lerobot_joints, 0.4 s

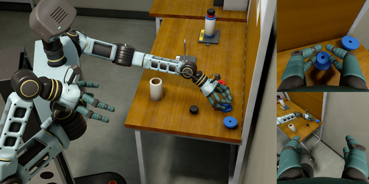R joints 99 136 -9 137 -28 91 -79, 182 -284 447, 77 15 -62, 27 -96 11, 112, tips 19 -66 131, 19 66 131, -19 66 131, -19 -66 131. L joints 54 10 -53 50 -114 30 -115, 717 1 40, 64 -57 -51, -66 -75 0, 6, tips 19 14 128, 19 -9 126, -19 -24 131, -19 23 131. Torso joints 699. Base. Camera 220 -1033 1156, 8 73 -68, 98 -17 -7
{"right_j1.pos": 98.8, "right_j2.pos": 136.3, "right_j3.pos": -9.4, "right_j4.pos": 137.3, "right_j5.pos": -28.2, "right_j6.pos": 90.9, "right_j7.pos": -78.8, "right_grip.pos": 100, "right_thumb_x.pos": 18.6, "right_thumb_y.pos": -65.8, "right_thumb_z.pos": 131.2, "right_index_x.pos": 18.6, "right_index_y.pos": 65.7, "right_index_z.pos": 131.2, "right_middle_x.pos": -18.6, "right_middle_y.pos": 65.7, "right_middle_z.pos": 131.2, "right_ring_x.pos": -18.6, "right_ring_y.pos": -65.7, "right_ring_z.pos": 131.2, "left_j1.pos": 54.3, "left_j2.pos": 9.7, "left_j3.pos": -53.0, "left_j4.pos": 49.9, "left_j5.pos": -113.7, "left_j6.pos": 29.8, "left_j7.pos": -114.8, "left_grip.pos": 6, "left_thumb_x.pos": 18.6, "left_thumb_y.pos": 13.6, "left_thumb_z.pos": 127.5, "left_index_x.pos": 18.6, "left_index_y.pos": -9.1, "left_index_z.pos": 126.0, "left_middle_x.pos": -18.6, "left_middle_y.pos": -23.6, "left_middle_z.pos": 130.8, "left_ring_x.pos": -18.6, "left_ring_y.pos": 23.2, "left_ring_z.pos": 130.6, "t1.pos": 698.9, "forward.pos": 0.0, "left.pos": 0.0, "turn_left.pos": 0.0}

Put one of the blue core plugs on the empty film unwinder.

{"right_j1.pos": 98.7, "right_j2.pos": 136.3, "right_j3.pos": -9.3, "right_j4.pos": 137.3, "right_j5.pos": -28.1, "right_j6.pos": 90.8, "right_j7.pos": -78.8, "right_grip.pos": 100, "right_thumb_x.pos": 18.6, "right_thumb_y.pos": -65.8, "right_thumb_z.pos": 131.2, "right_index_x.pos": 18.6, "right_index_y.pos": 65.7, "right_index_z.pos": 131.2, "right_middle_x.pos": -18.6, "right_middle_y.pos": 65.7, "right_middle_z.pos": 131.2, "right_ring_x.pos": -18.6, "right_ring_y.pos": -65.7, "right_ring_z.pos": 131.2, "left_j1.pos": 53.5, "left_j2.pos": 14.1, "left_j3.pos": -53.3, "left_j4.pos": 57.4, "left_j5.pos": -119.3, "left_j6.pos": 31.6, "left_j7.pos": -106.0, "left_grip.pos": 18, "left_thumb_x.pos": 18.6, "left_thumb_y.pos": 19.9, "left_thumb_z.pos": 131.0, "left_index_x.pos": 18.6, "left_index_y.pos": -20.1, "left_index_z.pos": 131.1, "left_middle_x.pos": -18.6, "left_middle_y.pos": -19.5, "left_middle_z.pos": 131.8, "left_ring_x.pos": -18.6, "left_ring_y.pos": 19.5, "left_ring_z.pos": 131.6, "t1.pos": 698.8, "forward.pos": 0.0, "left.pos": 0.1, "turn_left.pos": 0.0}
